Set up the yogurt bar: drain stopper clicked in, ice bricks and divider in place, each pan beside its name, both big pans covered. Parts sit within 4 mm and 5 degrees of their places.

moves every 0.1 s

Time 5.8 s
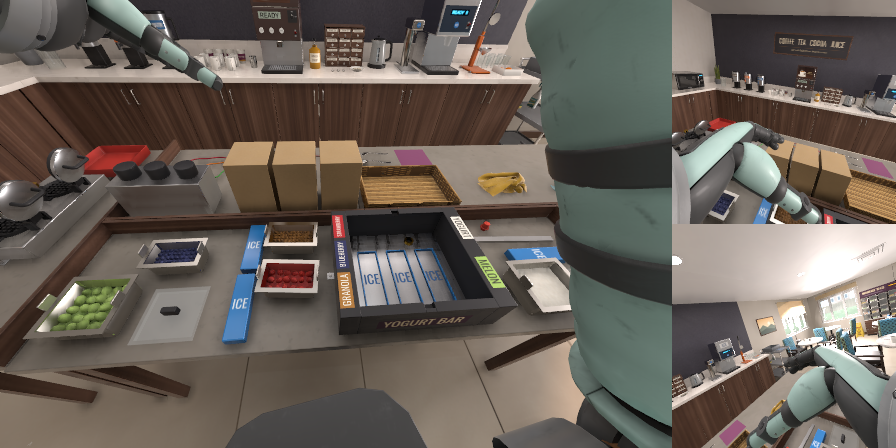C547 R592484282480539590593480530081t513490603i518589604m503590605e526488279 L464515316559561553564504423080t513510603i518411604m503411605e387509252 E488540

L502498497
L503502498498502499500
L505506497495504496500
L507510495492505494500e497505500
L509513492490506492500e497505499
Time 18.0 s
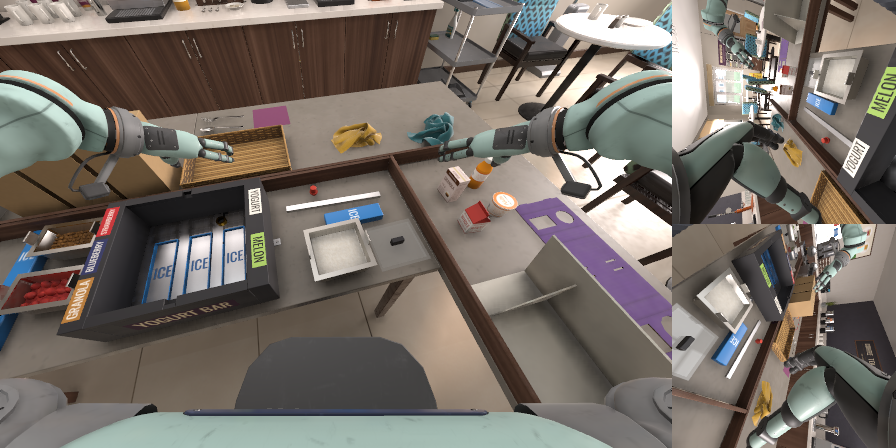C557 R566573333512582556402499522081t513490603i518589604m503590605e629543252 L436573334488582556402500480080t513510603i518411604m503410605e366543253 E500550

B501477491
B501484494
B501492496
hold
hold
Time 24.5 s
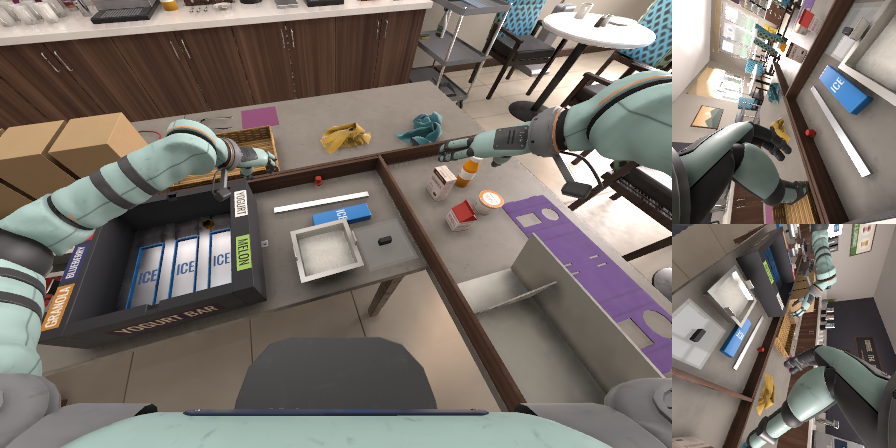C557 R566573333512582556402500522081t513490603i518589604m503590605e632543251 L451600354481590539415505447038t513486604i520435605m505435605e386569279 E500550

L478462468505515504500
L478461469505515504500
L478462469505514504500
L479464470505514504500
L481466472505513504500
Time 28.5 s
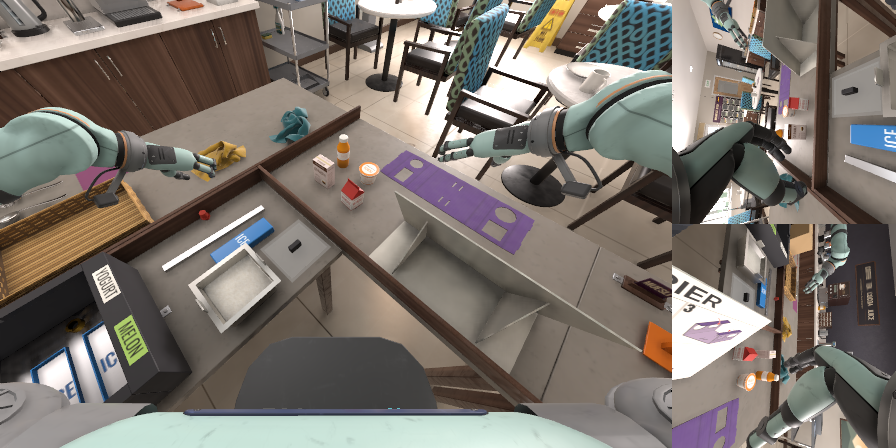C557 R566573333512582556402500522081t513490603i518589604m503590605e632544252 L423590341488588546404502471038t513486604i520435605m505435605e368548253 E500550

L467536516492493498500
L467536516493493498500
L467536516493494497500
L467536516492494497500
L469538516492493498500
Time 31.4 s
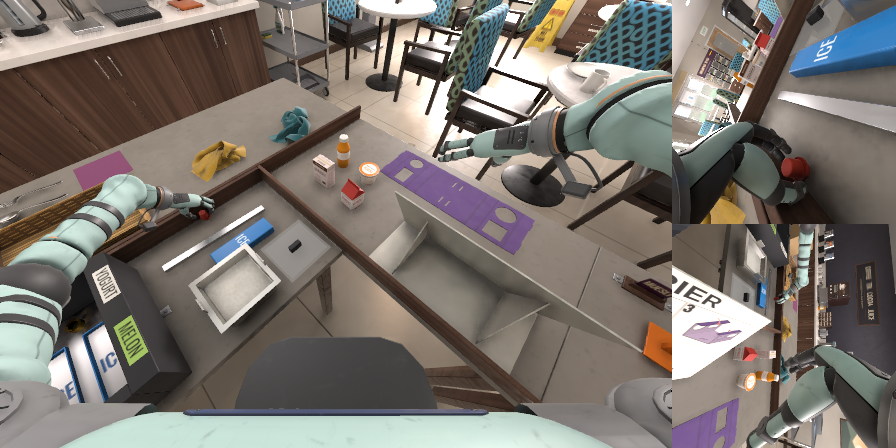C557 R566573333512582556402500522081t513490603i518589604m503590605e632543251 L392647356490598518413500451038t513486604i520435605m505435605e386581271 E500550

hold
hold
hold
Lt500498500i500502500m500503500
Lt500492500i500508500m500508500
Lt500488500i500512500m500512500
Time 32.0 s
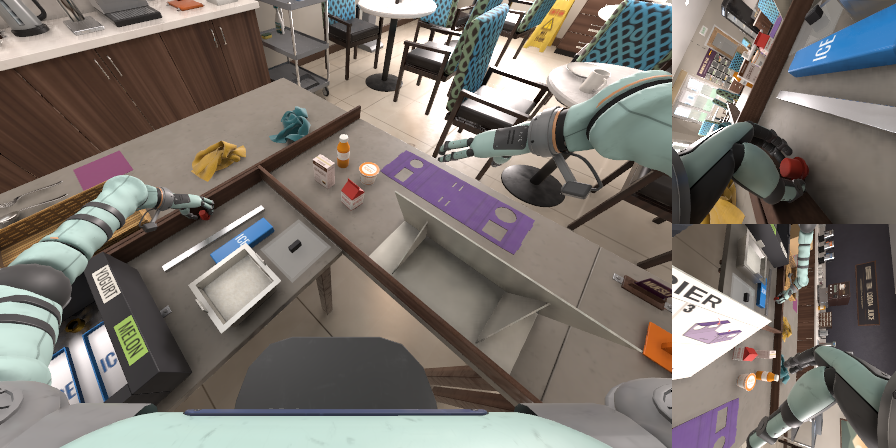C557 R566573333512582556402500522081t513490603i518589604m503590605e632543251 L392647356490598518413500450028t513481604i520440605m505440605e386582271 E500550

Lt500492500i500508500m500508500
Lt500497499i500501499m500502499
Lt500496499i500501499m500502499
L500497499
L500493499t500498500i500501500m500502500
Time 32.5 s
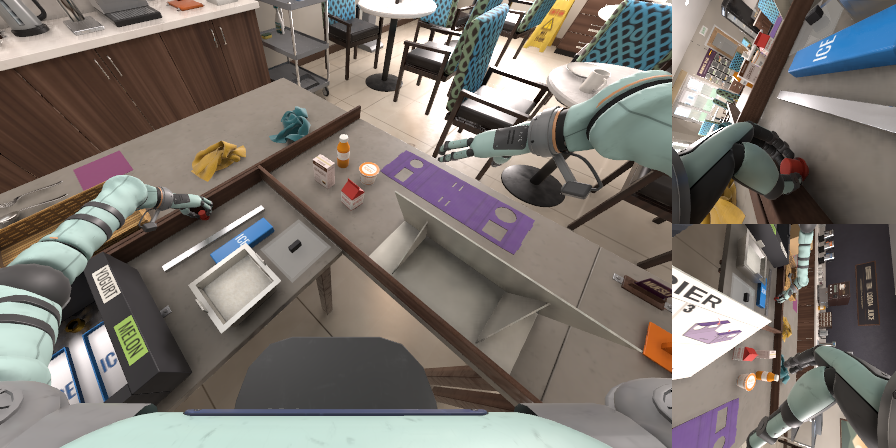C557 R566573333512582556402500522081t513490603i518589604m503590605e632543251 L392646356490598518413500450017t513475604i520446604m505445605e386581271 E500550

L501486499
L501473499
L500460499e486478497
L500453499i500501500
L500450499
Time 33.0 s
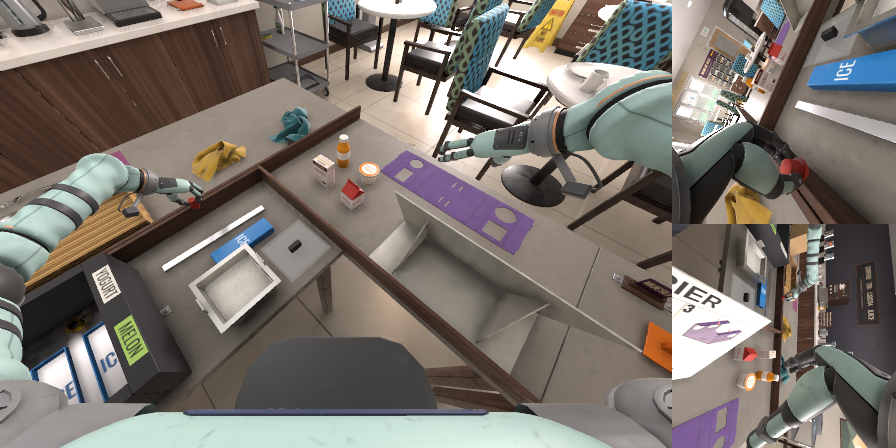C557 R566573333512582556402500522081t513490603i518589604m503590605e632543251 L392628356489598518413500450017t513476604i520446605m505445605e380573268 E500550

L501450499t500497499m500502499
L501454499t500496499i500502500m500503499
L500466499
L500478499
L500489499
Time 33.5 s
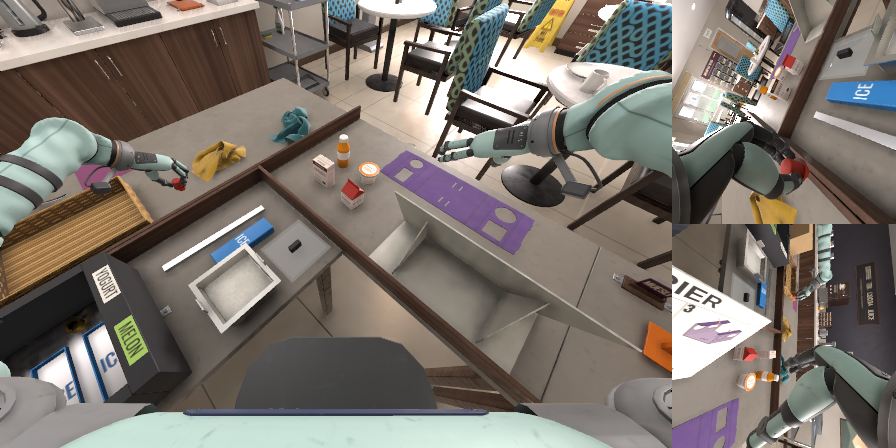C557 R566573333512582556402500522081t513490603i518589604m503590605e632543251 L392610356490598518413500450016t513475604i520447605m505446605e376563267 E500550

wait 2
L501498499
hold
B500500503
B499501513
B498503528
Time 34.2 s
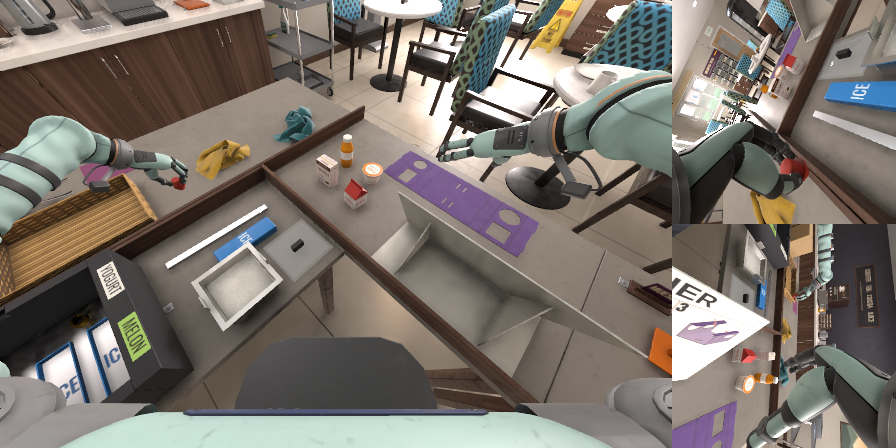C557 R566573333512582556402500522081t513490603i518589604m503590605e632543250 L392609356490598518413500450016t513475604i520447605m505446605e376562268 E500550

B497505542
B496506553
B496507562
B496508568
B495508571
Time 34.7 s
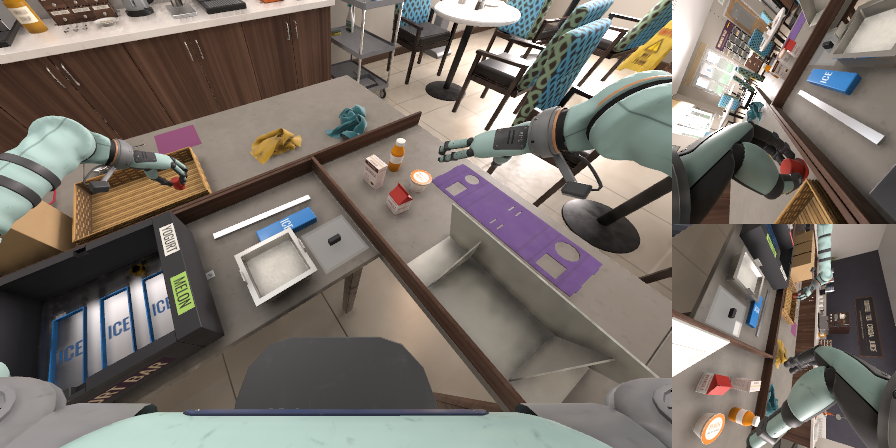C557 R566573333512582556402500522081t513490603i518589604m503590605e634543248 L393610356490598518413500450016t513475604i520447605m505446605e378562270 E500550

B495507571
B495507569
B495507562
B496506553
B497505542
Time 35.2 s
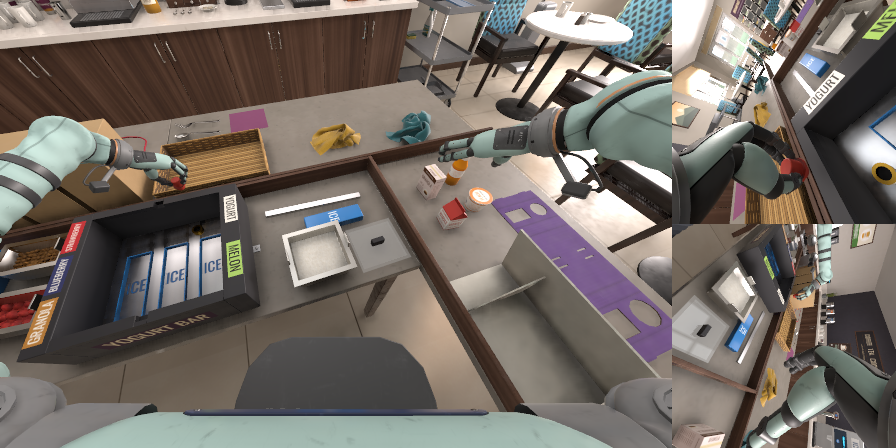C557 R566573333512582556402500522081t513490603i518589604m503590605e634543250 L393610356490598518413500450016t513475604i520447605m505446605e378562269 E500550

B498503528
B499501513
hold
hold
hold
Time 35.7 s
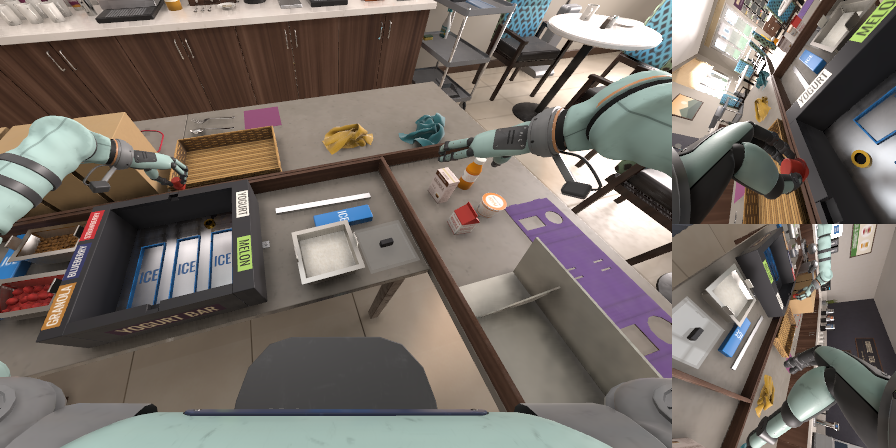C557 R566573333512582556402500522081t513490603i518589604m503590605e632543251 L393609356490598518413500450016t513475604i520447605m505446605e376562267 E500550

hold
hold
L506499491500504500500
L512502483499508499500
L512514483499509499500
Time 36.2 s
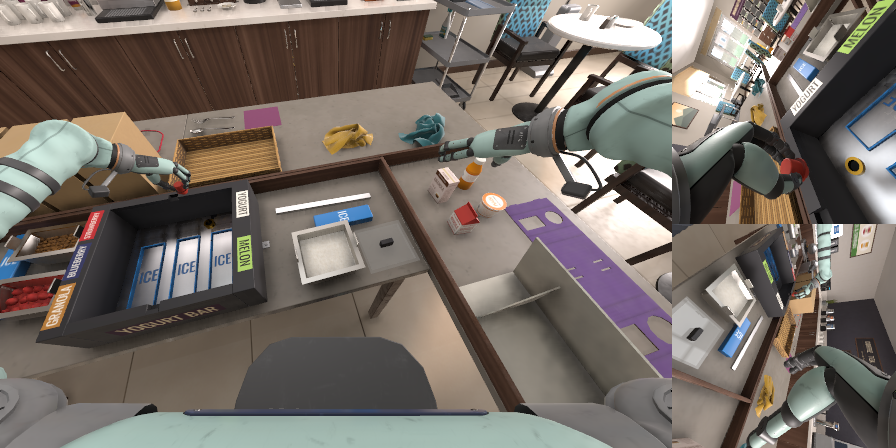C557 R566573333512582556402500522081t513490603i518589604m503590605e632543251 L396611352492598518410500457016t513475604i520447605m505446605e375562265 E500550

L509527488499509499500
L506536492499508499500
L503541494499508499500
L503539495499507499500
L503533495499506500500
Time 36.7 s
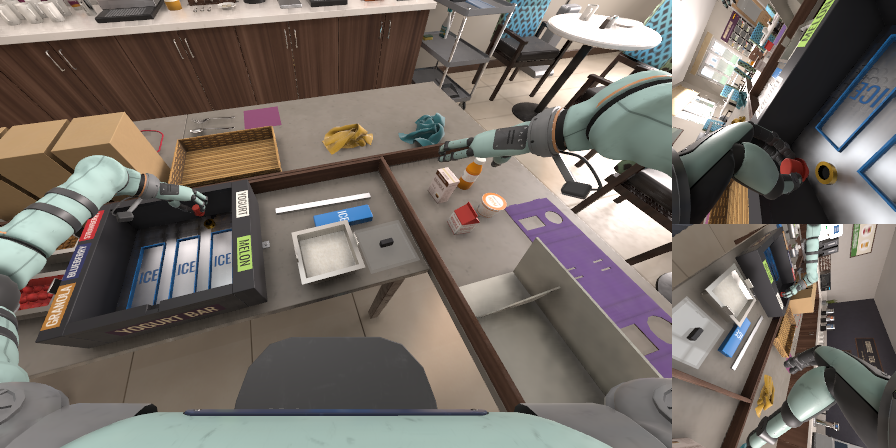C557 R566573333512582556402500522081t513490603i518589604m503590605e632543251 L399632348496599517404501471016t513475604i520447605m505446605e379574266 E500550

L502523496500505500500
L502513497500503500500
L501505498
hold
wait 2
L500499500
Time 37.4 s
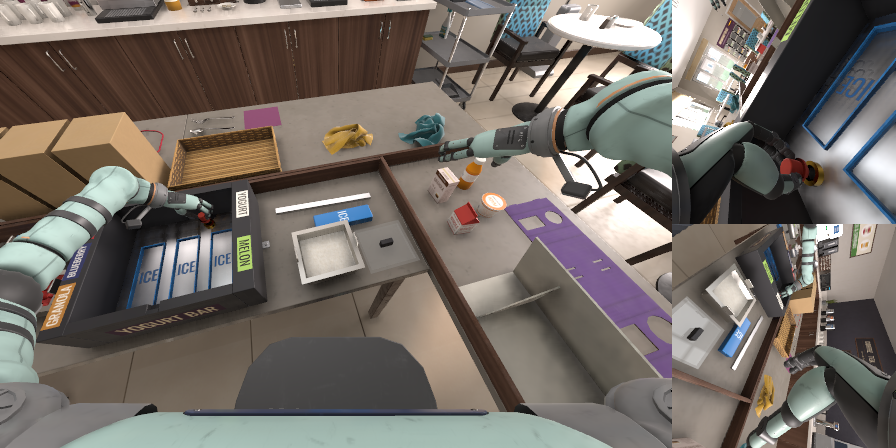C557 R566573333512582556402500522081t513490603i518589604m503590605e632543251 L399638348497599516403501475016t513475604i520447605m505446605e382578267 E500550

L500500500
L499501499500500499500
L499502499499500499500
L500504499
L500504499
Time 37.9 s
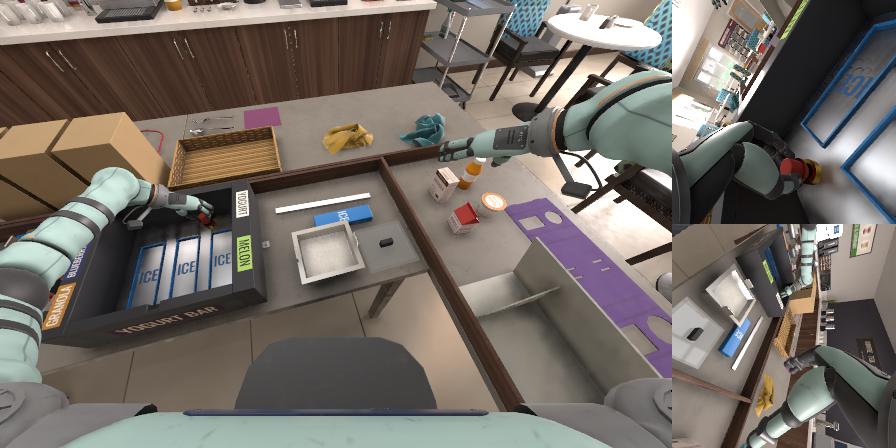C557 R566573333512582556402500522081t513490603i518589604m503590605e632543251 L399639348498599516403502475016t513475604i520447605m505446605e383579268 E500550

L501504499
L501504499
L500503499
L500502499
L500500499
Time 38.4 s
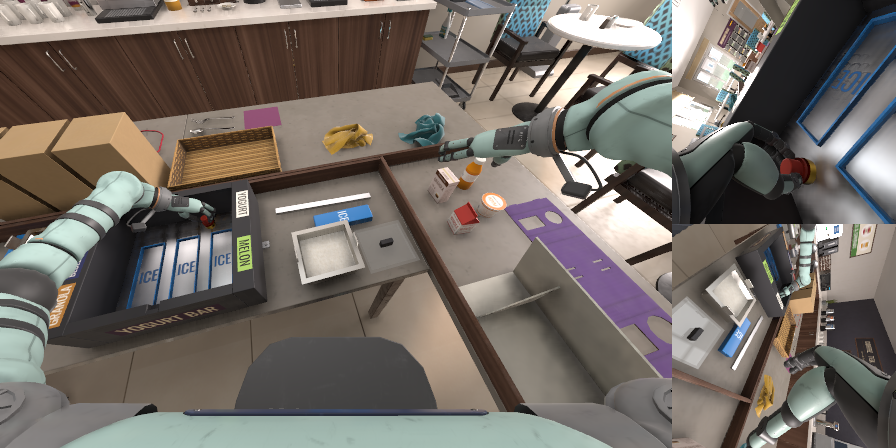C557 R566573333512582556402500522081t513490603i518589604m503590605e632543251 L399642348498599515403502475016t513475604i520447605m505446605e384580269 E500550

hold
hold
L500502499t501497500m500502500
L500506499t501498500m500501500
L500507499
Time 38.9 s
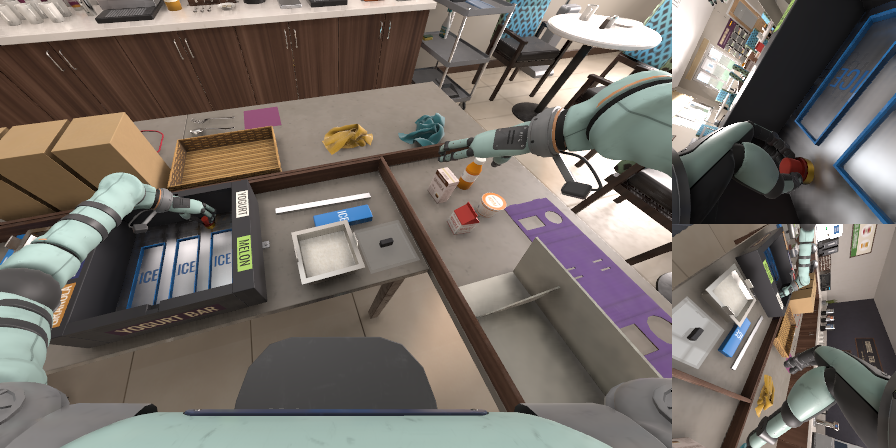C557 R566573333512582556402500522081t513490603i518589604m503590605e632543251 L399643348498599516403502475016t513475604i520447605m505446605e385581269 E500550

L500508499t500499500
L499508499
L499510499
L498512499
L498513499i500499501
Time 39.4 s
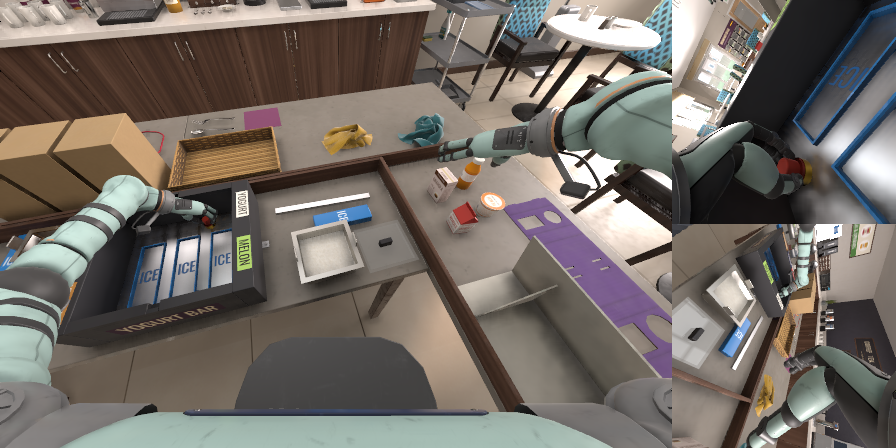C556 R566573334512582556402499522081t513490603i518589604m503590605e631544253 L398645349498599516403503475017t513477604i520448604m505447605e385582271 E500550

hold
hold
L497513499
L497512499
L497508499
L497504499
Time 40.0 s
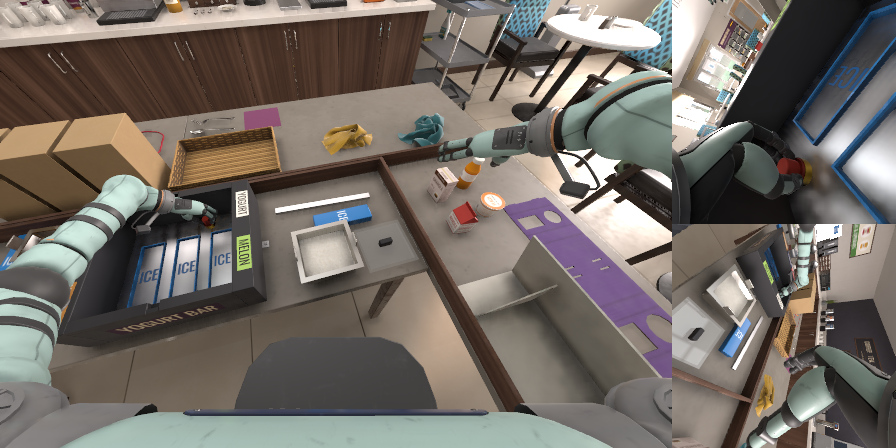C557 R566573334512582556402499522081t513490603i518589604m503590605e631544253 L398645349498599516403502475017t513476604i520447605m505446605e385582271 E500550

L498499499
L499495499
L499493498
L499492498i499501499
L500493498t499499500
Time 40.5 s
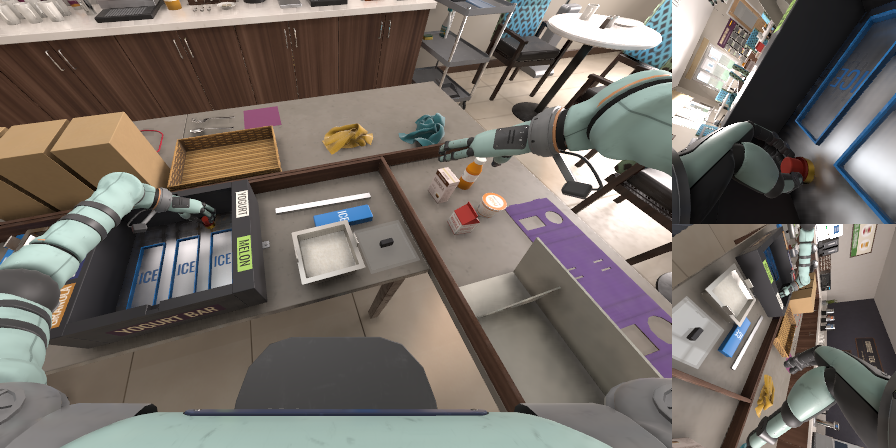C557 R566573333512582556402500522081t513490603i518589604m503590605e632543251 L399643348498599515403502475018t513475604i520445605m505445606e384581268 E500550

L500494499
L500496499i500501500
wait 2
Li500501500m500501499
Lt500503500i500497500m500498499
Lt500507500i500494500m500494500
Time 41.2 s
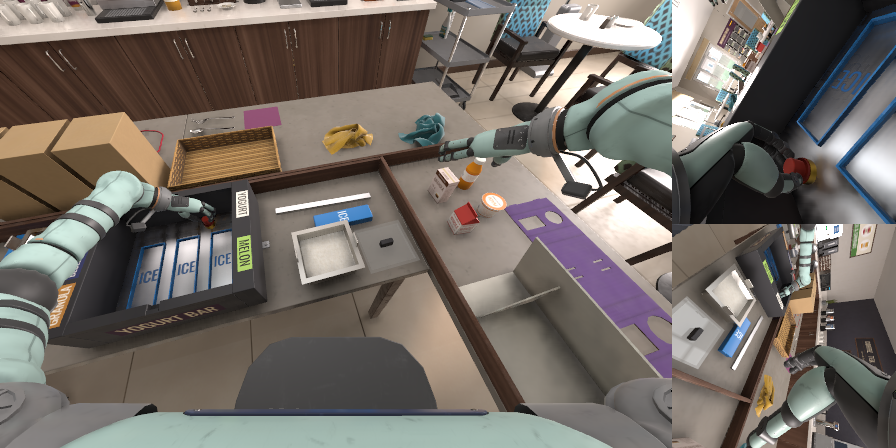C557 R566573333512582556402500522081t513490603i518589604m503590605e632543251 L399642348498599515403502475019t513476604i520444605m505444605e384580268 E500550

Lt500508500i500493500m500493500
hold
hold
hold
hold
L500496499
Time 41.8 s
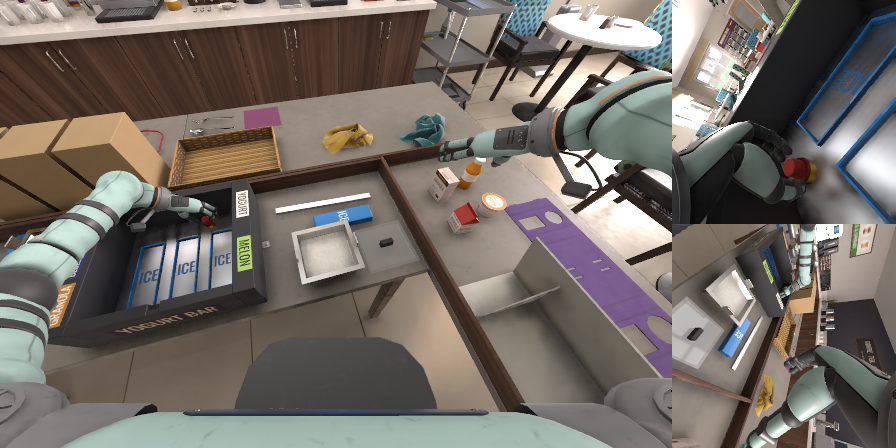C557 R566573333512582556402500522081t513490603i518589604m503590605e632543251 L399642348498599515403502475033t513484604i520437605m505437605e384580268 E500550

L500491499e497493501
L500479499
L500465498
L500456498
L500451499
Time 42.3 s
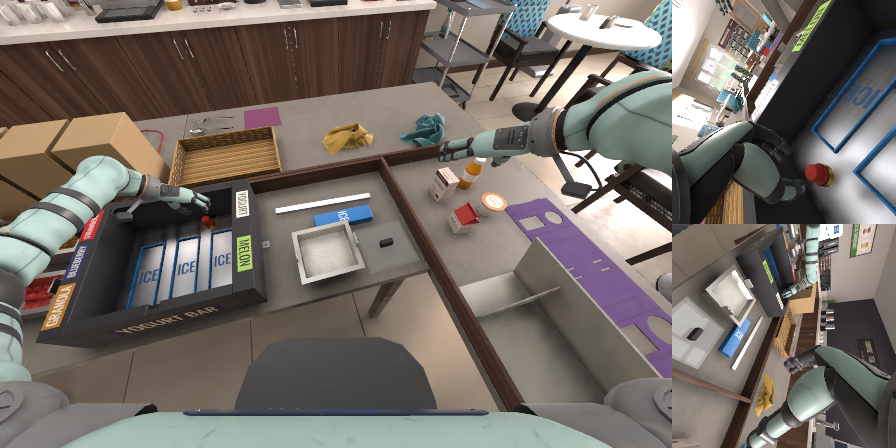C557 R566573333512582556402500522081t513490603i518589604m503590605e632543251 L399631348497599516403502475034t513484604i520437605m505437605e379573266 E500550

L500449499500500499500
L500451499
L500460499
L500472499
L501484499
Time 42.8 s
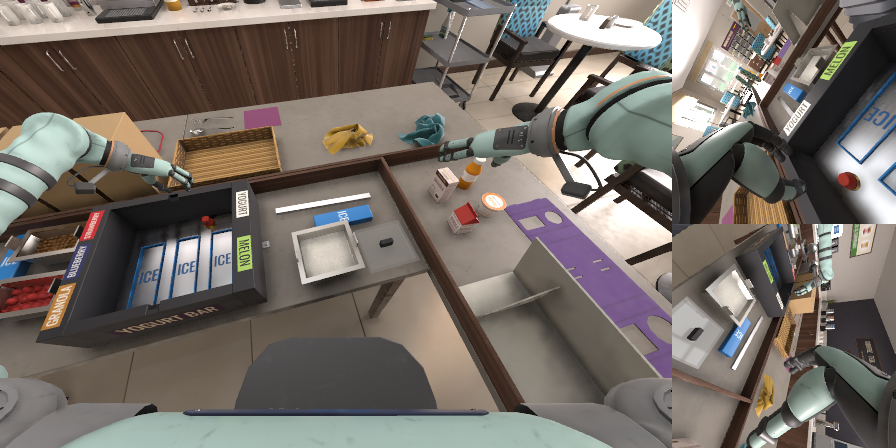C557 R566573333512582556402500522081t513490603i518589604m503590605e632543252 L399606348498599516403502475034t513484604i520437605m505437605e375562266 E500550

L501493499
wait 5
L500499498
hold
hold
L500499499
hold
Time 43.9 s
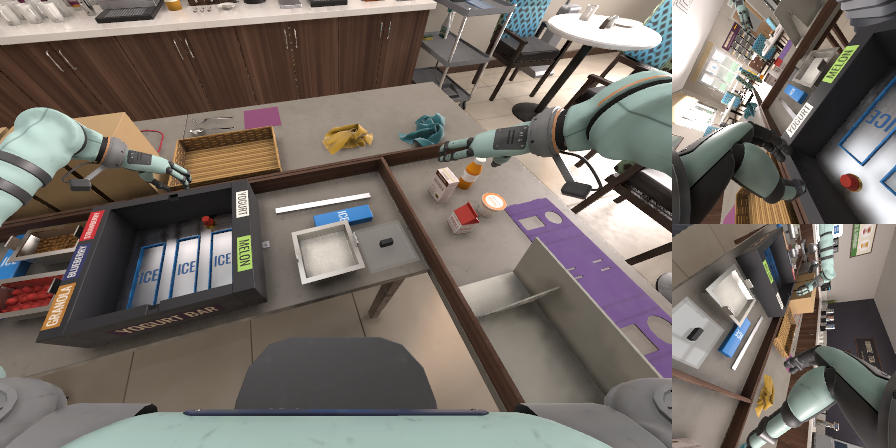C557 R566573333512582556402500522081t513490603i518589604m503590605e632543251 L399605348498599516403502475034t513484604i520437605m505437605e375561265 E500550

L503495499500499500500t500505500i500495500m500495500
L508490499500497500500t500511500i500489500m500490500
L516481500500494500500t500516500i500485500m500485500
L526471501500490500500t500515500i500486500m500486500
L533464501500487501500
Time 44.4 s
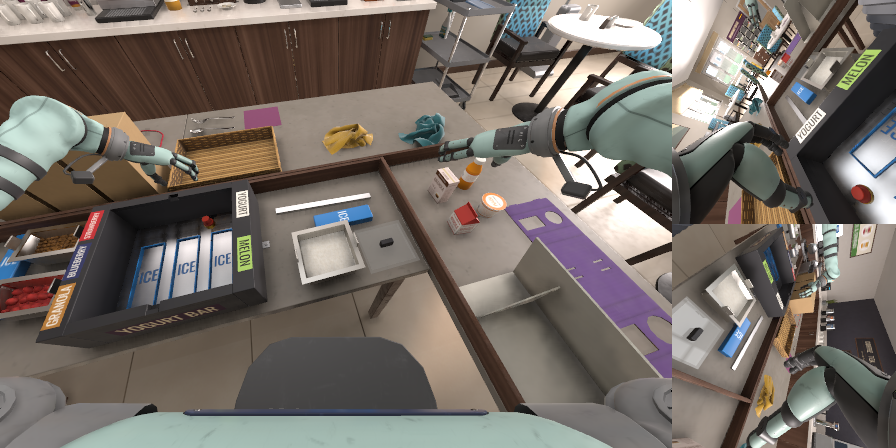C557 R566573333512582556402500522081t513490603i518589604m503590605e632543251 L404599348497599515405502468059t512496605i520424606m505425606e374557264 E500550

L537461501500485500500e499476503
L539462501500485500500
L540466501500485500500
L541472502500484499500
L544478502500484499500
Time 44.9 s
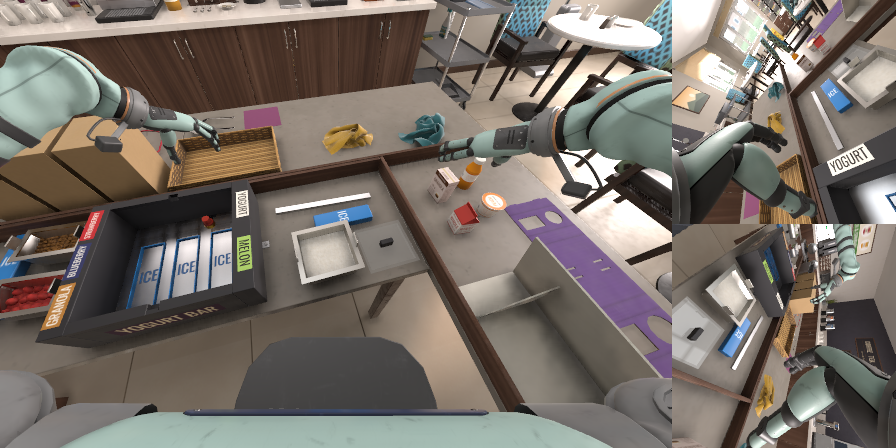C557 R566573333512582556402500522081t513490603i518589604m503590605e632543252 L426579349491599513420501440072t512503605i520419606m505419605e375546269 E500550

L548485502500484500500
L550491503500483500500
L552495503501483499500
L553497502501483499500
L553499502500483500500
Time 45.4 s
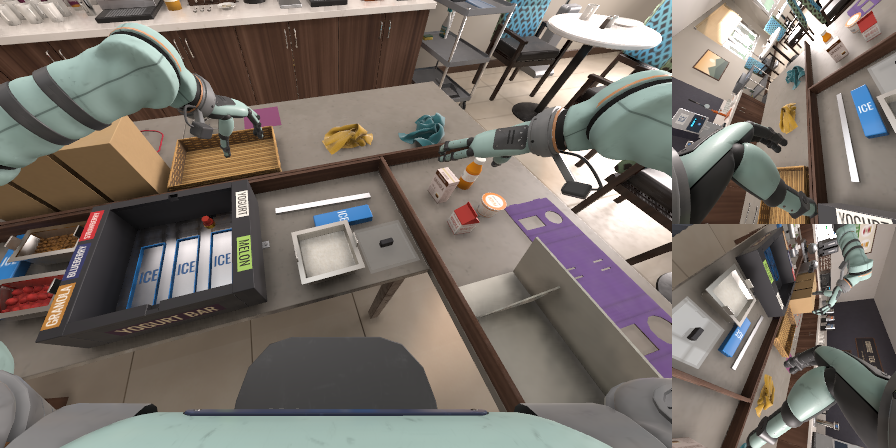C557 R566573333512582556402500522081t513490603i518589604m503590605e632543251 L451575351487599510440501420072t512503605i520419606m505419605e387543285 E500550

L552500502500483500500
L550504502500483500500
L546510502500484499500
L541517502501484499500
L536525501500485500500
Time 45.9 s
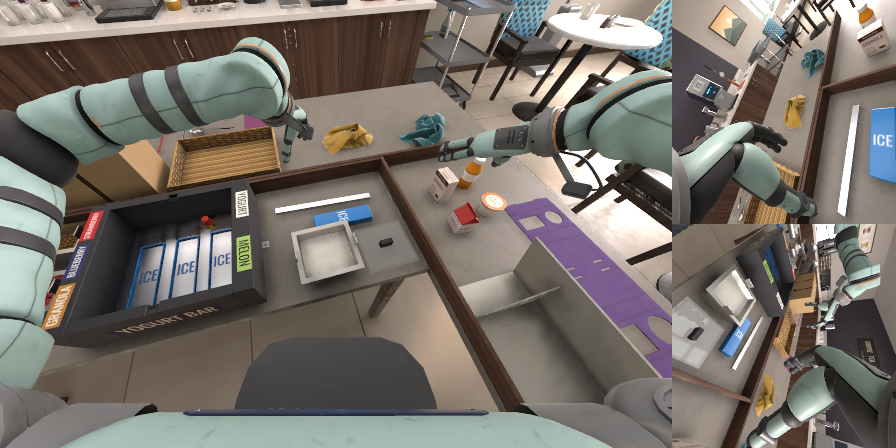C557 R566573333512582556402500522081t513490603i518589604m503590605e632543251 L481580353484599505471500404072t512503605i520419606m505419605e411542301 E500550

L531532501500486500500
L526539501501486500500
L524544500501486500500
L523546500500486499500
L522547501500487499500
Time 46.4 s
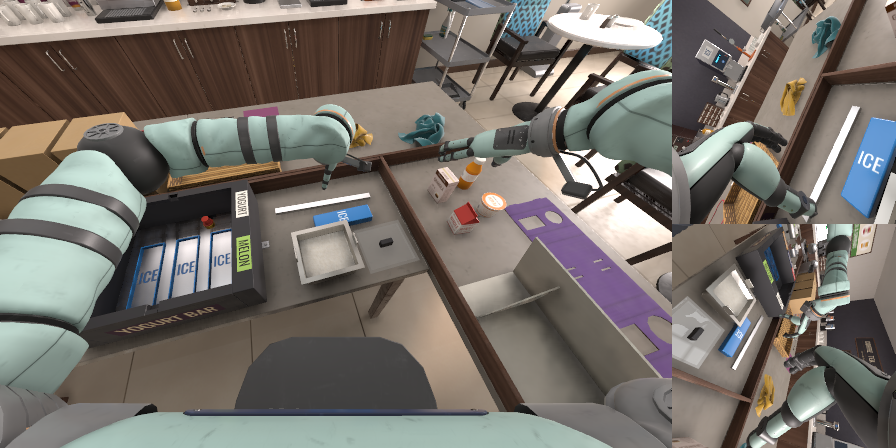C557 R566573333512582556402500522081t513490603i518589604m503590605e632543251 L496603353483598500498500400072t512503605i520419606m505419605e432552307 E500550

L522547501500487500500
L522545500500487500500
L521544500501487500500
L517536500501490499500
L511524500500493499500
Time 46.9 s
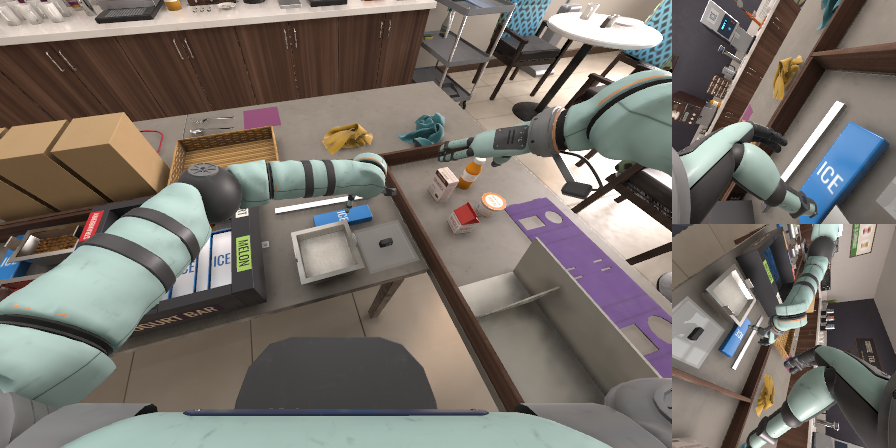C557 R566573333512582556402500522081t513490603i518589604m503590605e632543251 L507625354482598497520500402072t512503605i520419606m505419605e453566304 E500550

L505513499500496500500
L501505499
hold
hold
hold
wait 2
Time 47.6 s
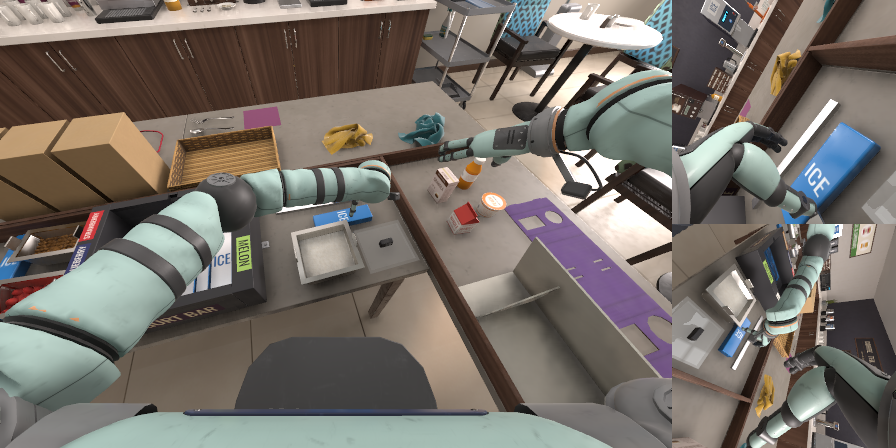C557 R566573333512582556402500522081t513490603i518589604m503590605e632543251 L510631354482598496525500403072t512503605i520419606m505419605e457568302 E500550

L498498499
hold
L498498499
hold
hold
L499503499
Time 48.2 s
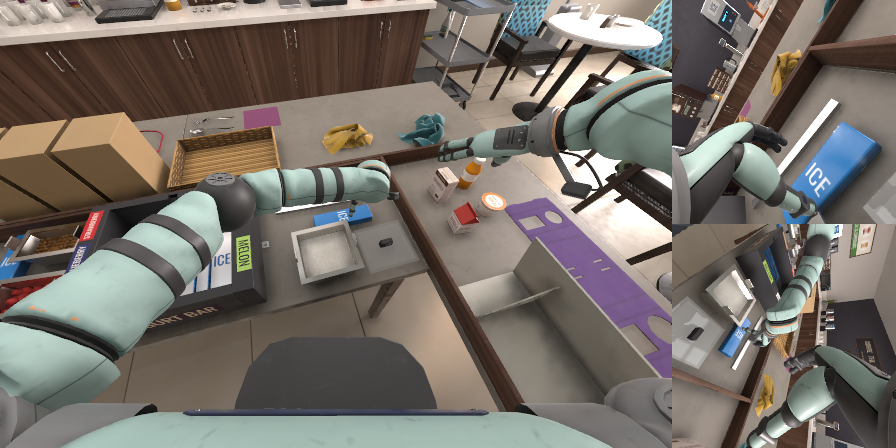C557 R566573333512582556402500522081t513490603i518589604m503590605e632543251 L510631354482598496525500403072t512503605i520419606m505419605e457568302 E500550

L499510499
L499517499501500499500
L499522499
L499526498
L499526499
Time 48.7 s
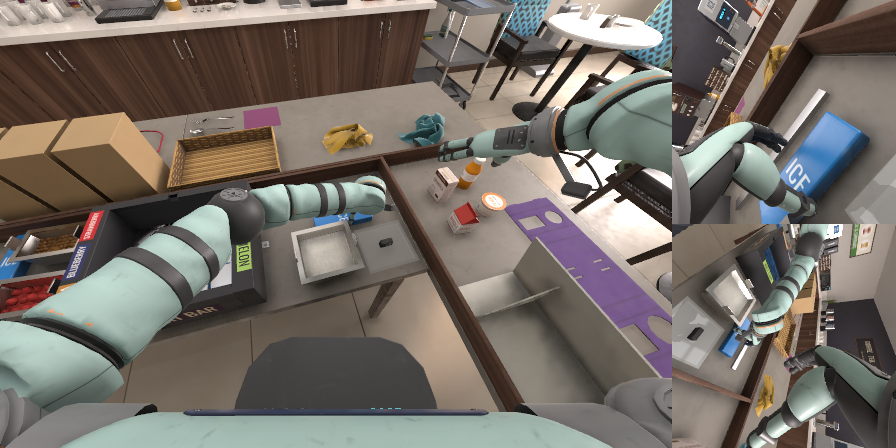C557 R566573333512582556402500522081t513490603i518589604m503590605e632543251 L510643354483598496525500403072t512503605i520419606m505419605e459574300 E500550

L499520499500499499500
L499511498
L499504498
L499500499
hold
hold
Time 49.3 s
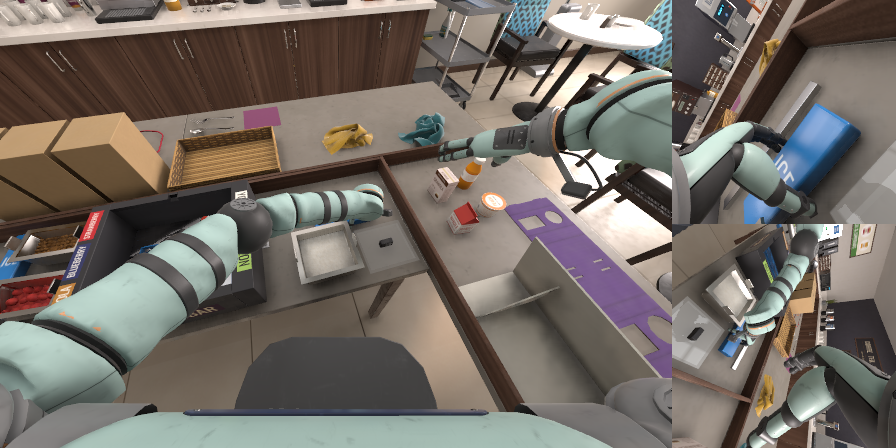C557 R566573333512582556402500522081t513490603i518589604m503590605e632543251 L509648354484599496526500403072t512503605i520419606m505419605e462577297 E500550

Lt500498500i500502500m500502500
Lt500492500i500507500m500508500
Lt500489500i500511500m500512500
Lt500489500i500510500m500512500
Lt500499500i500499500m500501500
Lt500493500i500501500m500503499
Lt501482498i499507499m500508498
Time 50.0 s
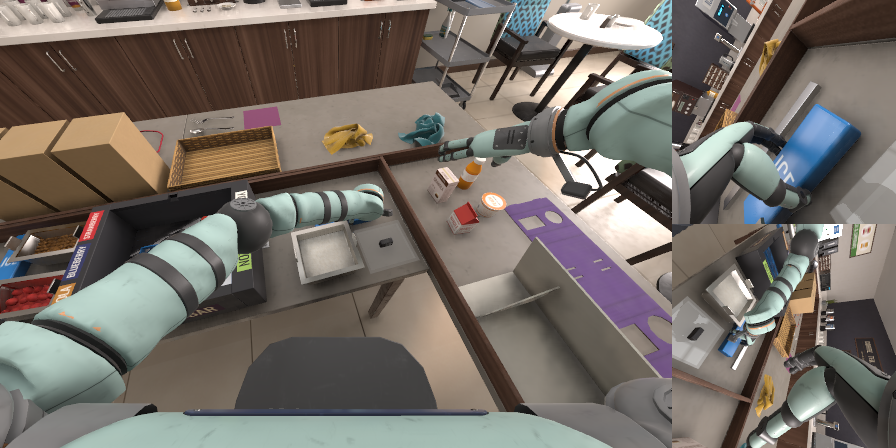C557 R566573333512582556402500522081t513490603i518589604m503590605e632543251 L510648354484599496526500403053t513494605i520427606m505428605e462577297 E500550

Lt502472495i499513499m500513497
hold
L499493499t502472494i499515498m499516496
L499485499
L499472499e492485508
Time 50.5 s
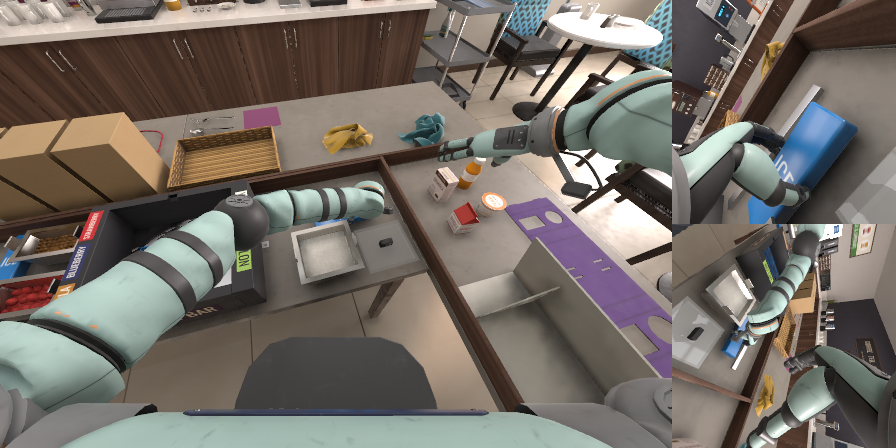C557 R566573333512582556402500522081t513490603i518589604m503590605e632543251 L510646354484599496526500403049t513491605i520429605m505429605e461576298 E500550

L499459498m500516497
L499451498
L499448499
L499448499
L499452499e496475507
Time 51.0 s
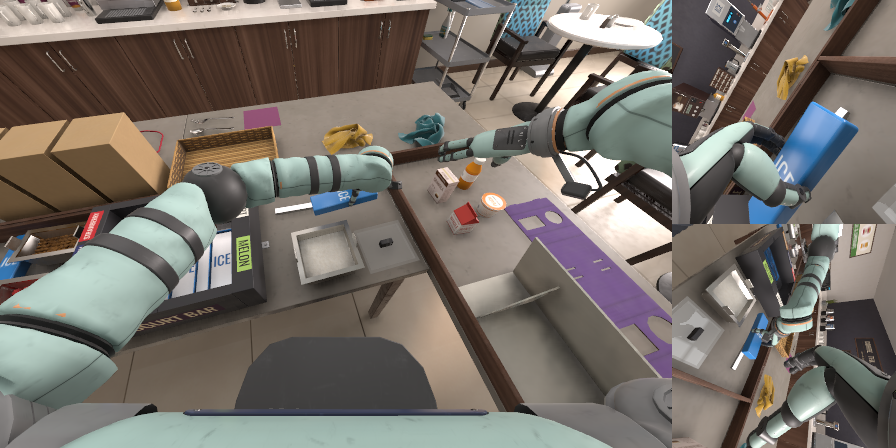C557 R566573333512582556402500522081t513490603i518589604m503590605e632543251 L510622354484599496526500403049t513492605i520430605m506430605e454564304 E500550

L499464499e499480505
L499476499e500488503
L499487499e502495501
Le502498500
hold
